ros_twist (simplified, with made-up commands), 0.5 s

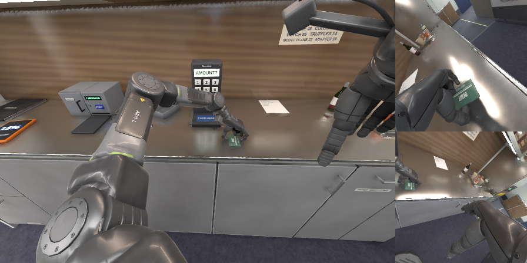R 365 58 307, 0 0 -100, 100 0 0, 96, tips 15 -12 123, 21 106 124, 4 106 125, -13 107 122, -28 104 102. L 565 371 4, 0 0 -100, -67 74 0, 37, tips 15 -11 113, 16 -82 114, 6 -44 75, -10 -40 66, -21 -39 60. Camera 69 68 473, 53 61 -59, 74 -67 -3

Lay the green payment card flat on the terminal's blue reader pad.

right_twist: {linear: {x: 0.001, y: 0.001, z: 0.000}, angular: {x: 0.00, y: 0.00, z: 0.00}}
right_gripper: {position: 0.096}
right_thumb: {thumb_x: 0.000, thumb_y: 0.000, thumb_z: 0.000}
right_index: {index_x: 0.000, index_y: 0.000, index_z: 0.000}
right_middle: {middle_x: 0.000, middle_y: 0.000, middle_z: 0.000}
right_ring: {ring_x: 0.000, ring_y: 0.000, ring_z: 0.000}
right_little: {little_x: 0.000, little_y: 0.000, little_z: 0.000}
left_twist: {linear: {x: 0.000, y: 0.001, z: -0.010}, angular: {x: 0.00, y: 0.00, z: 0.00}}
left_gripper: {position: 0.028}
left_thumb: {thumb_x: 0.003, thumb_y: -0.013, thumb_z: -0.012}
left_index: {index_x: 0.001, index_y: 0.015, index_z: -0.014}
left_middle: {middle_x: 0.000, middle_y: 0.000, middle_z: 0.000}
left_ring: {ring_x: 0.000, ring_y: 0.000, ring_z: 0.000}
left_little: {little_x: 0.000, little_y: 0.000, little_z: 0.000}
